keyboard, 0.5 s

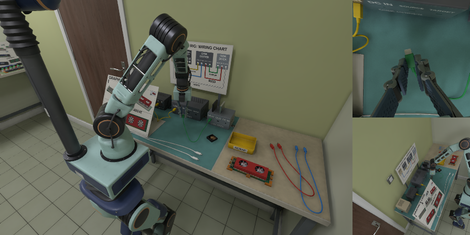R 30 586 909, 2 99 13, 99 0 -15, 15. Base. Camera 1527, -1 56 83, 100 2 0

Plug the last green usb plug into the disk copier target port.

> d52 f19 w24 e19 x9
